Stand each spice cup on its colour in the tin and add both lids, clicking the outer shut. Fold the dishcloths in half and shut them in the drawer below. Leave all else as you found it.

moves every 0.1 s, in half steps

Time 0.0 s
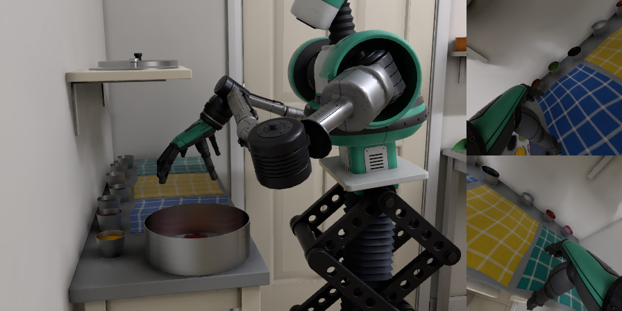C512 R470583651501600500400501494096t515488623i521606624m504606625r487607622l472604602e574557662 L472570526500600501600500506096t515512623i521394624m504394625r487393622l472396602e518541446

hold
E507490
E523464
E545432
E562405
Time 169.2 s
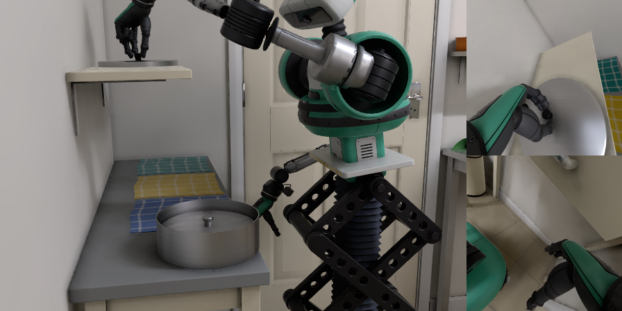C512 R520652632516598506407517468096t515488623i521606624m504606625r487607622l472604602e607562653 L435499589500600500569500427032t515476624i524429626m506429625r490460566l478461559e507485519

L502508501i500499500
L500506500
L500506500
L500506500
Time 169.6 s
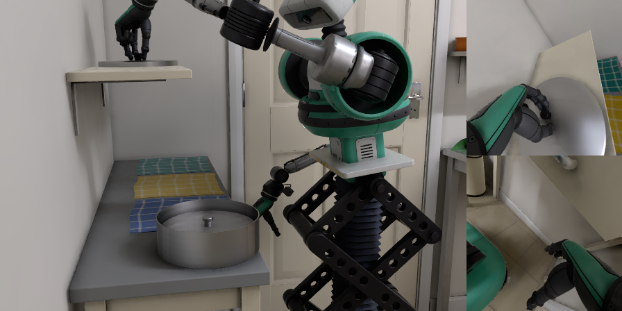C512 R520652632516598506407517468096t515488623i521606624m504606625r487607622l472604602e608562653 L435500589500600500569500427034t515478624i524429625m506428625r490460566l478461560e507485518

L500498500
hold
hold
hold
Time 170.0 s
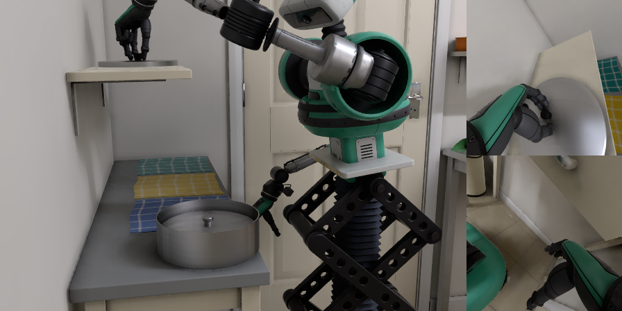C512 R520653632516598506407517468096t515488623i521606624m504606625r487607622l472604602e608562653 L435500589500600500569500427035t515478624i524428626m506428625r490460566l478461560e507485518

hold
hold
hold
L500498500
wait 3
Lt500495500i500505500m500505500
hold
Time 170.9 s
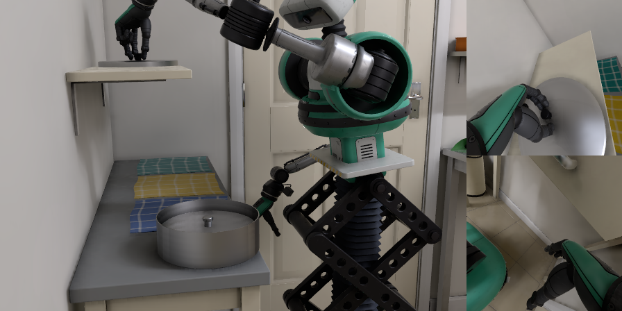C512 R520653632516598506407517468096t515488623i521606624m504606625r487607622l472604602e608562653 L435499589500600500569500427034t515478624i524428626m506428625r490460566l478461560e507485518

Lt500495500i500506500m500505500
Lt500496500i500506500m500505500
Lt500496500i500506500m500505500
Lt500496500i500506500m500505500
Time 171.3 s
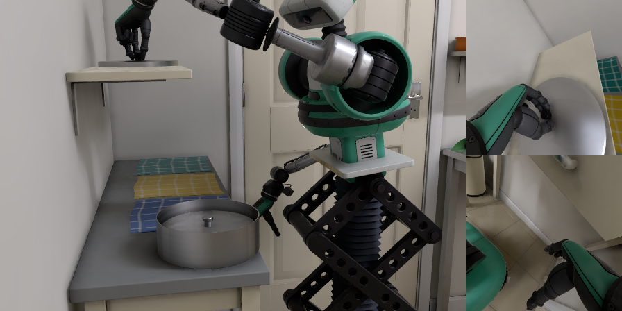C512 R520653632516598506407517468096t515488623i521606624m504606625r487607622l472604602e608562653 L435500589500600500569500427019t515471624i524437626m506436625r490460566l478461560e507485518

Lt500496500i500506500m500505500
Lt500496500i500506500m500506500
Lt500496499i499503499m500502499
Lt501486496i498506497m500505497r500500498l501500498
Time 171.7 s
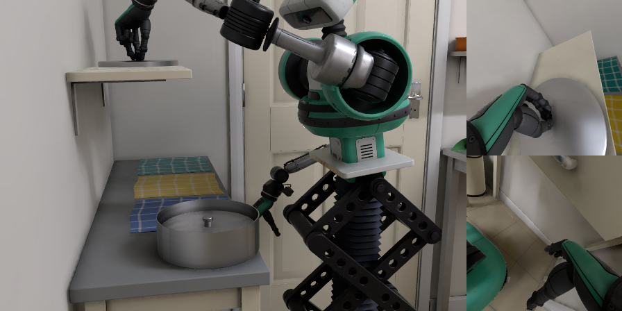C512 R520653632516598506407517468096t515488623i521606624m504606625r487607622l472604602e608562653 L435500589500600500569500427014t515469625i524441626m506440626r490460566l478461560e507485518

Lt503477491i498510495m500509494r500500497
Lt503476490i498512495m499511494l501500497
Lt503477491i498513496m499512495r500500497
Lr500500497l501500498
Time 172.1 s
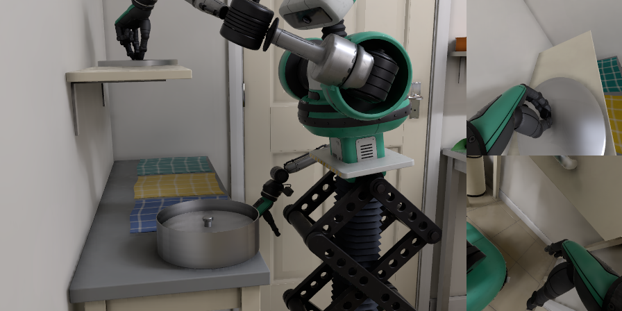C512 R520653632516598506407517468096t515488623i521606624m504606625r487607622l472604602e608562653 L435500589500600500569500427009t515466623i524442625m506441625r490460563l479461557e507485518

Ll500500498
Lr500500497l500500498
hold
Lm500510495r500499497l500499498
hold
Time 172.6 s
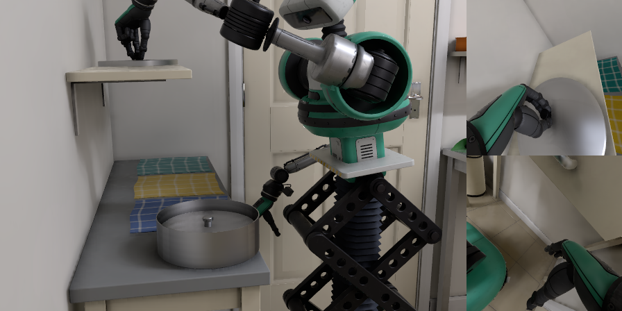C512 R520653632516598506407517468096t515488623i521606624m504606625r487607622l472604602e608562653 L435500589500600500569500427009t515467624i524443625m506442625r490460558l479460553e507485518

hold
Lr499499499l500499498
hold
hold
Lt503476491r500499499
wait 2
L503494499
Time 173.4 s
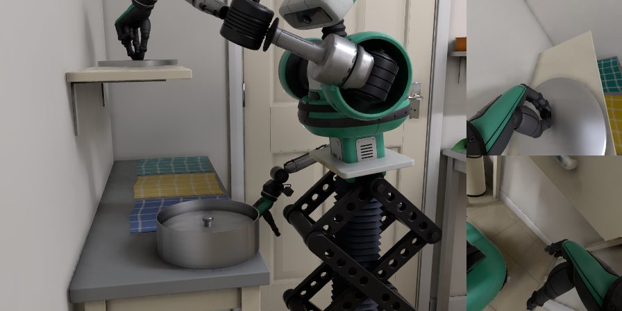C512 R520653632516598506407517468096t515488623i521606624m504606625r487607622l472604602e608562653 L435500589500600500569500427009t515466624i524443625m507442625r490458556l478459551e507485518

L503488499
L504482497
L505478496
L505476496e509482505
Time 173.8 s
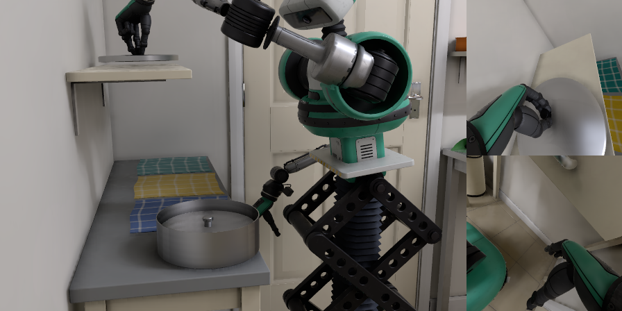C512 R520653632516598506407517468096t515488623i521606624m504606625r487607622l472604602e608562653 L436496588500600500569500427009t515466624i524443625m507441625r490458556l478459551e507484519

L505476496e511478505
L505478498e511480505
L504484497e507488504
Le504492502
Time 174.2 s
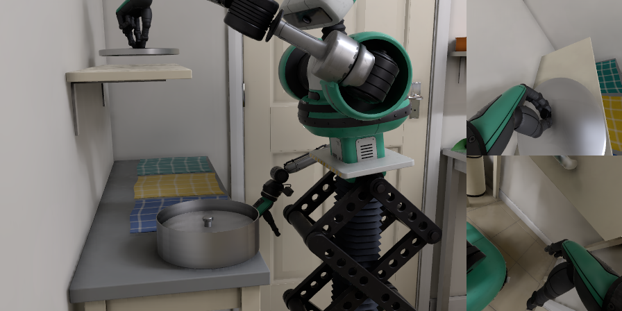C512 R520653632516598506407517468096t515488623i521606624m504606625r487607622l472604602e608562653 L437492588500600500569500427009t515466624i524443625m507441625r490458556l478459551e509480520

hold
hold
hold
L506496483
L515494463
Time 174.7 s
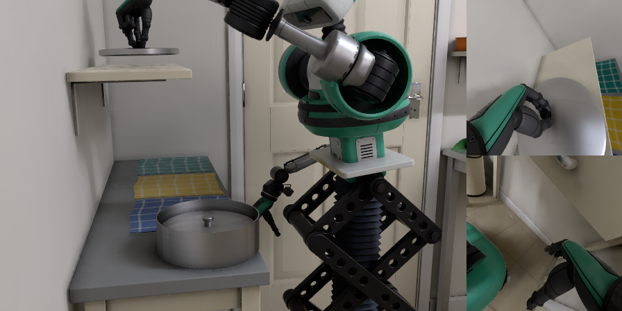C512 R520653632516598506407517468096t515488623i521606624m504606625r487607622l472604602e607562653 L437492587500600500569500427009t515466624i524443625m507441625r490458556l478459551e510480518

L524494440
L530492423
L534492416501500498500e521502410
L535492417e528502413
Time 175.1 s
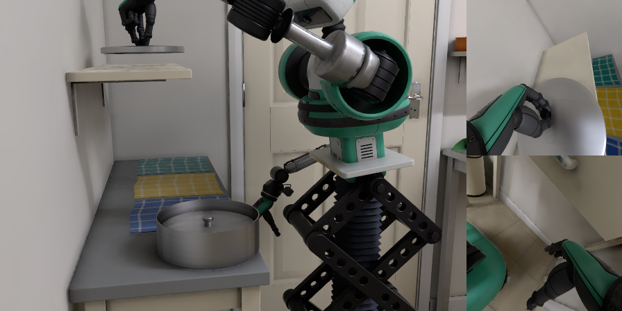C512 R520653631516598506407517468096t515488623i521606624m504606625r487607622l472604602e607562653 L442491572499600500569500428009t515466624i524443625m507441625r490458556l478459551e512480501

L536494420e529506421
L536494420e528512427
L537494418e534510430
L537494418
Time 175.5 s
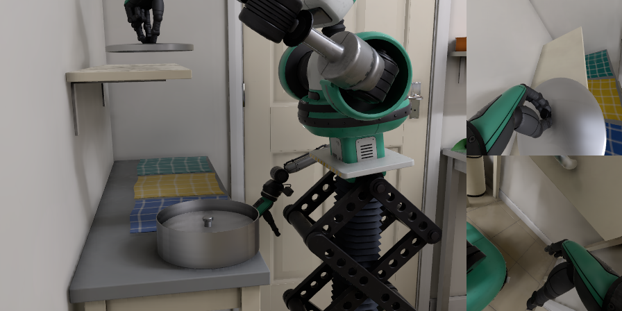C512 R520653632516598506407517468096t515488623i521606624m504606625r487607622l472604602e608562653 L450490555500600500569500427009t515466624i524443625m507441625r490458556l478459551e518482485

L537496418501504498500
L536498420501506498500
L538498421501508498500
L538498421498508499500e541518449
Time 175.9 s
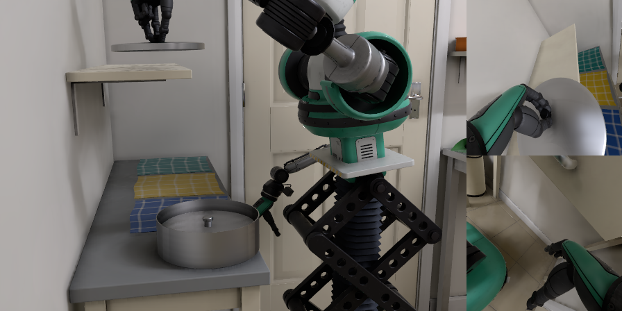C512 R520653632516598506407517468096t515488623i521606624m504606625r487607622l472604602e608562653 L458490538500600501566501425009t515466624i524443625m507441625r490458556l478459551e526486472

L539498419498508499500e544514453
L539498419498508499500e544514457
L541498420501508498500
L542498422501508498500
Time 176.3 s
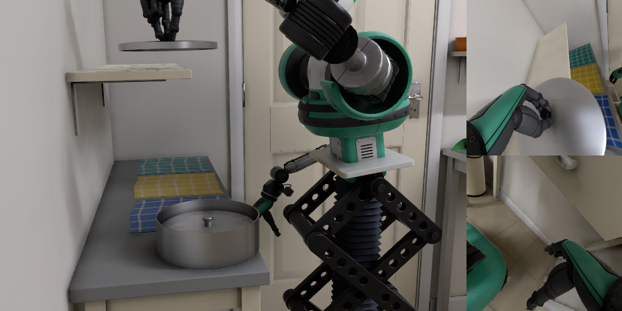C512 R520653631516598506407517468096t515488623i521606624m504606625r487607622l472604602e607562653 L466490521500600500562500421009t515466624i524443625m507441625r490458556l478459551e535490462

L542498422500508500500
L543500423498508499500
L544498422499508497500
L545498424501508498500
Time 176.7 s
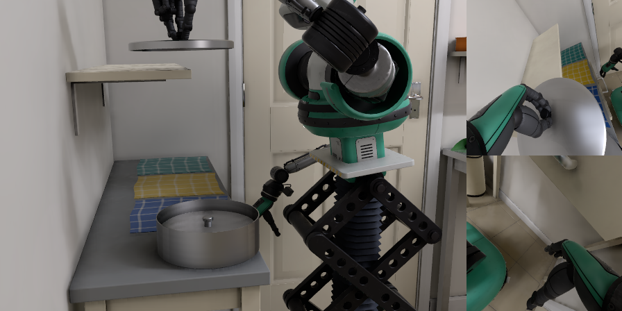C512 R520652631516598506407517468096t515488623i521606624m504606625r487607622l472604602e607562653 L475490504500600500557500418009t515466624i524443625m507441625r490458556l478459551e544495455

L548498423e550514476
L553500422e552514477
L562502417498502499500e558520478
L568506415e562522480
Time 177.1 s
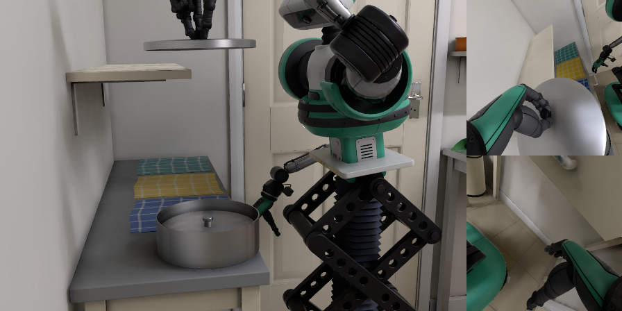C512 R520652631516598506407517468096t515488623i521606624m504606625r487607622l472604602e608562653 L484490490500600501555501417009t515466624i524443625m507441625r490458556l478459551e556499450

L568512415
L565512421
L559516433
L547520448
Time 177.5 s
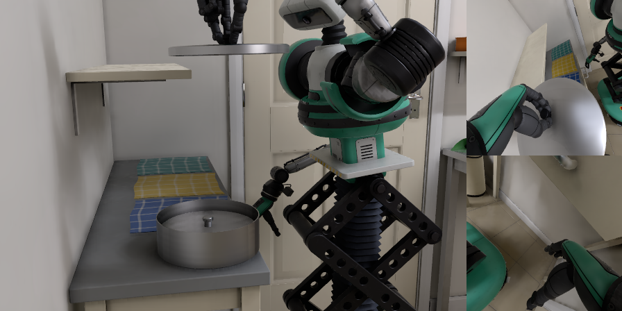C512 R520652631516598506407517468096t515488623i521606624m504606625r487607622l472604602e608562653 L500494471499600500555500416009t515466624i524443625m507441625r490458556l478459551e568504447

L531526466
L518536482
L510556494
L506578496
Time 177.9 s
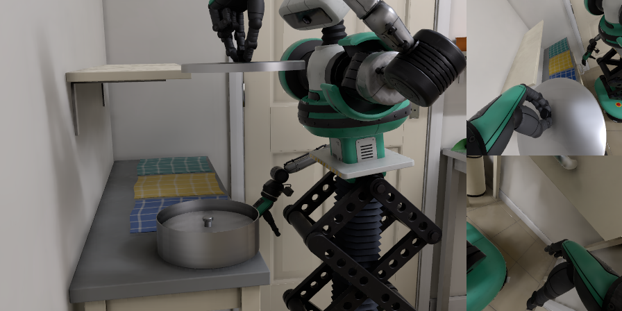C512 R520653632516598506407517468096t515488623i521606624m504606625r487607622l472604602e608562653 L504502466500600500555500416009t515466624i524443625m507441625r490458556l478459551e576509446

L506594496
L506602496
L503600499
L498594504
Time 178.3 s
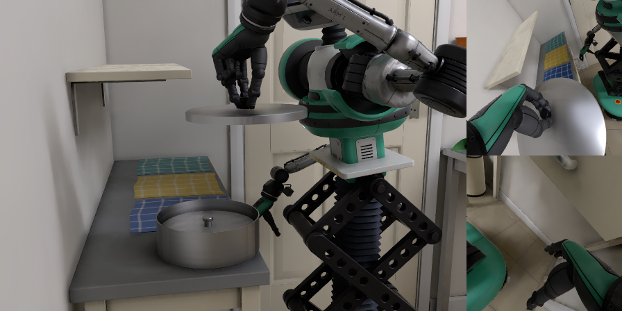C512 R520652631516598506407517468096t515488623i521606624m504606625r487607622l472604602e608562653 L505523465500600500555500416009t515466624i524443625m507441625r490458556l478459551e588514448

L488590510
L481590515
L474588520
L469584527
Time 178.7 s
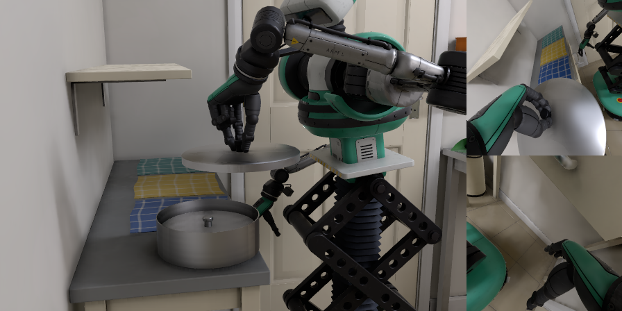C512 R520652631516598506407517468096t515488623i521606624m504606625r487607622l472604602e608562653 L501542468500600500555500417009t515466624i524443625m507441625r490458556l478459551e592514448

L468576528
L467568530
L469558529
L472550528
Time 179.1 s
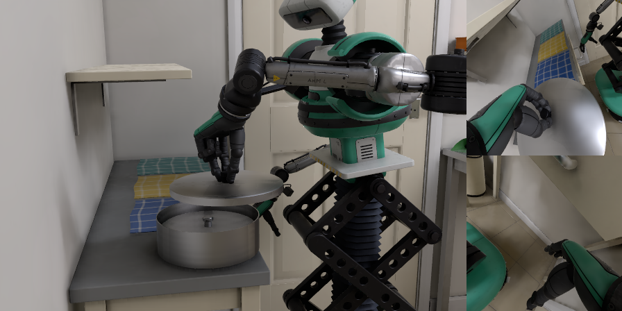C512 R520652631516598506407517468096t515488623i521606624m504606625r487607622l472604602e608562653 L494557474500600500555500417009t515466624i524443625m507441625r490458556l478459551e588514447

L474544529
L473540531
L472534533
L473530531
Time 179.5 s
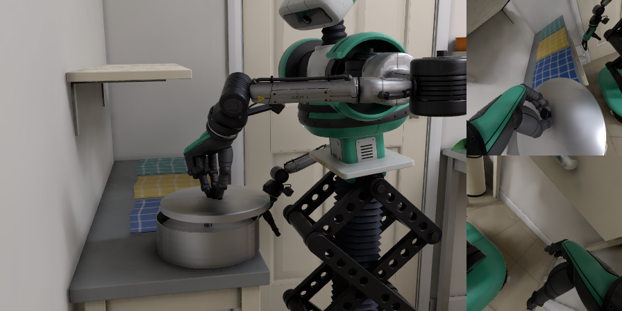C512 R520652631516598506407517468096t515488623i521606624m504606625r487607622l472604602e608562653 L489566481500600500555500417009t515466624i524443625m507441625r490458556l478459551e581515447

L477520527
L486512520
L493504510
hold
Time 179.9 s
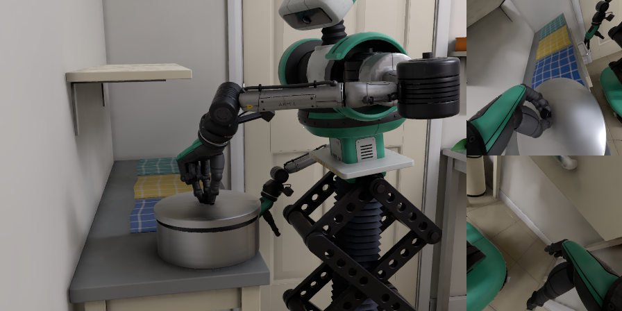C512 R520653631516598506407517468096t515488623i521606624m504606625r487607622l472604602e608562653 L485570485500600500555500417009t515466624i524443625m507441625r490458556l478459551e577515446

hold
hold
L500502500
L500504500
L500506500502500501500
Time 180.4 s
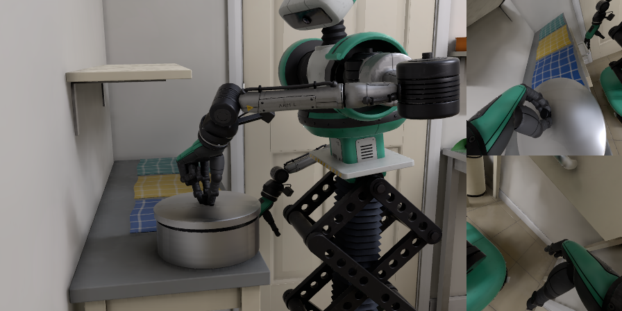C512 R520653631516598506407517468096t515488623i521606624m504606625r487607622l472604602e608562653 L485570485500600500555500417009t515466624i524443625m507441625r490458556l478459551e577516446

L500508500t504477491i497512495r500499499
L502508501502500501500
L502506501
L500504500
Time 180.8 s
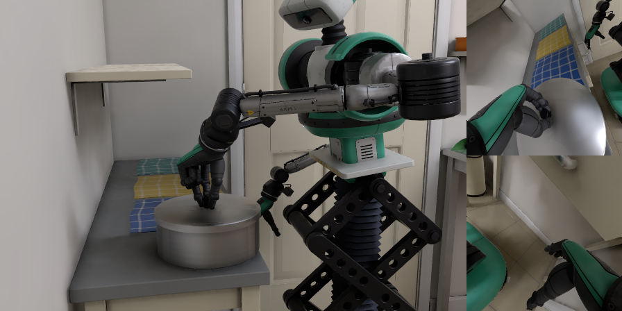C512 R520652631516598506407517468096t515488623i521606624m504606625r487607622l472604602e608562653 L485572485499600502555502417009t516466624i524442625m507441625r490457556l478459551e577516446

L500504500
L500504500
L500504500
L500504500
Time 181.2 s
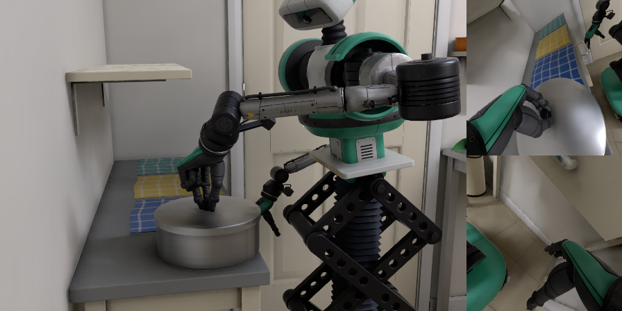C512 R520653631516598506407517468096t515488623i521606624m504606625r487607622l472604602e608562653 L485573485499600502555502417009t516466624i524442625m507441625r490457556l478459551e577516446

L500504500
L500504500
L500504500
L500504500
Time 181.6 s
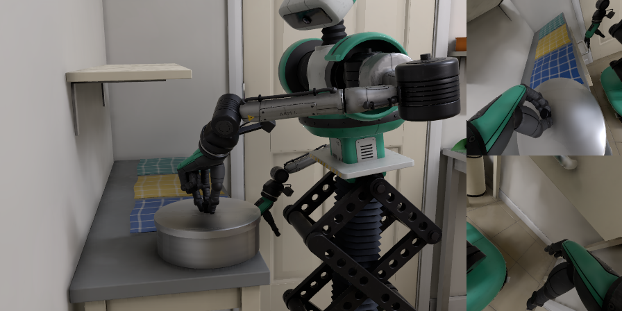C512 R520652631516598506407517468096t515488623i521606624m504606625r487607622l472604602e608562653 L485574485499600502555502417009t516466624i524442625m507442625r490457556l478459551e577516446

L500504500
L500506500
L500498500
hold
hold
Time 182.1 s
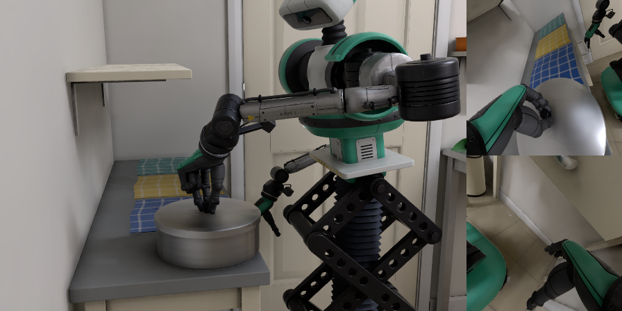C512 R520653631516598506407517468096t515488623i521606624m504606625r487607622l472604602e608562653 L485574485499600502555502417009t516466624i524442625m507442625r490457556l478459551e577516446

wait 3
L500502500
L500506500
L500512500t502477491
L500516500
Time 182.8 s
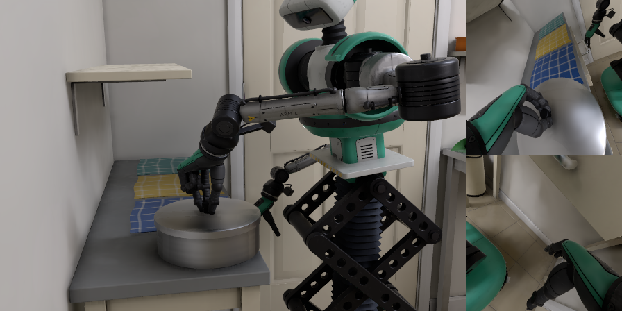C512 R521652632516598506407517468096t515488623i521606624m504606625r487607622l472604602e608562653 L485575485499600502555502417009t516466624i524442625m507442625r490457556l478459551e577516446

L500520500
L500524500
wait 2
L501526498
hold
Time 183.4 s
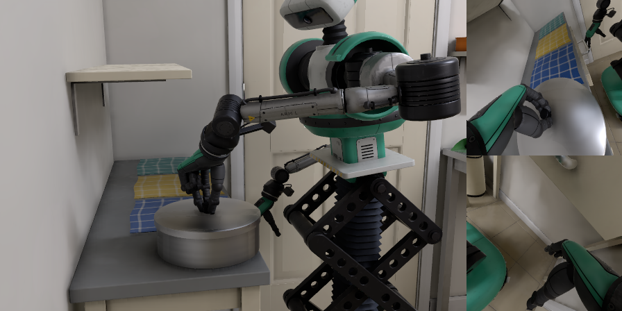C512 R521653632516599506407517468096t515488623i521606624m504606625r487607622l472604602e608562653 L485575485499600502555502417009t516466624i524443625m507442625r490457556l478459551e577516446

hold
hold
hold
hold
hold
hold
hold
L500526500
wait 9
L498510499
L500516500
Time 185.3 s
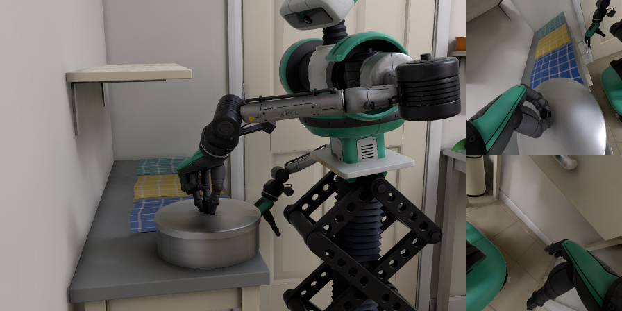C512 R521653632516599506407517468096t515488623i521606624m504606625r487607622l472604602e608562653 L485575485499600501555502417009t516466624i524443625m507442625r490457556l478459551e577516446

hold
L500514500
L500510500
L500508500
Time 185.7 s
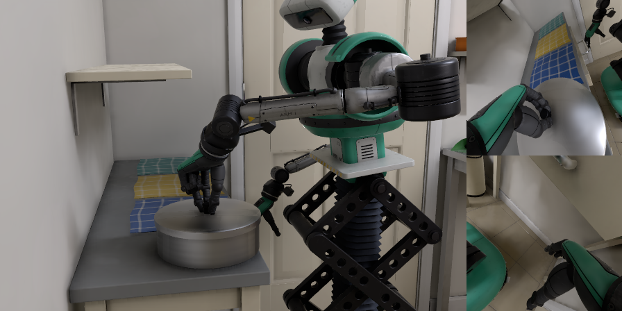C512 R521652632516598506407517468096t515488623i521606624m504606625r487607622l472604602e608562653 L485575485499600501555502417009t516466624i524443625m507442625r490457556l478459551e577516446

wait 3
L500504500
L500502500
hold
hold
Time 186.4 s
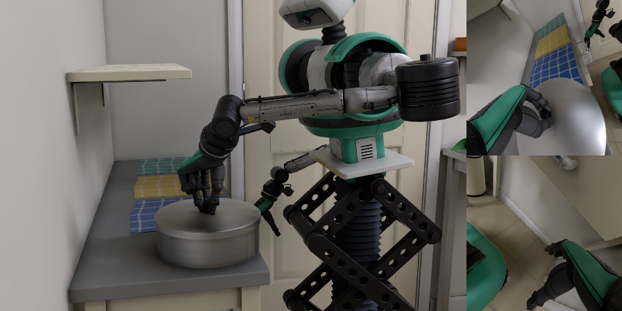C512 R520652632516598506407517468096t515488623i521606624m504606625r487607622l472604602e608562653 L485575485499600502555502417009t516466624i524443625m507442625r490457556l478459551e577516446

hold
L500500500
L500498500
L500496500
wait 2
L498496499
L497496496
L496496494
L495498493
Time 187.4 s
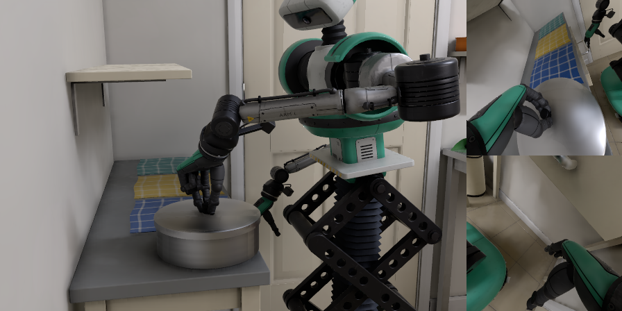C512 R520652632516598506407517468096t515488623i521606624m504606625r487607622l472604602e608562653 L485575485499600502555502417009t516466624i524442625m507442625r490457556l478459551e577516446

L493498492
L495498493
L494498490
L494498490
